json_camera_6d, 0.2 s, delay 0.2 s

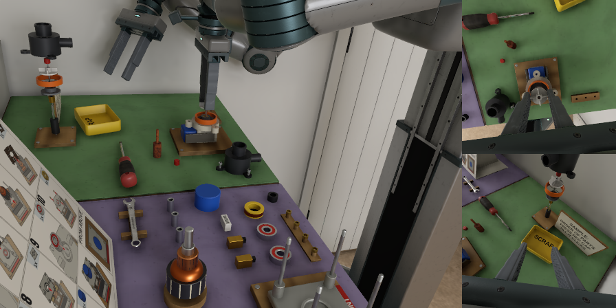R -294 -213 1053, -41 91 -10, -84 -33 43, 54. L -59 -130 993, -10 87 48, -30 -49 82, 37. Base. Camera 484, 10 -87 -48
{"right": {"position": [-0.294, -0.213, 1.053], "rotation": [-0.359, -0.257, -0.897, -0.840, -0.331, 0.431], "gripper": 0.054}, "left": {"position": [-0.059, -0.130, 0.993], "rotation": [-0.948, 0.064, -0.312, -0.303, -0.489, 0.818], "gripper": 0.037}, "base": [0.000, 0.000, 0.000]}

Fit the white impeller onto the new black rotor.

{"right": {"position": [-0.294, -0.213, 1.053], "rotation": [-0.359, -0.257, -0.897, -0.840, -0.331, 0.431], "gripper": 0.054}, "left": {"position": [-0.061, -0.113, 1.002], "rotation": [-0.948, 0.064, -0.312, -0.303, -0.489, 0.818], "gripper": 0.000}, "base": [0.000, 0.000, 0.000]}
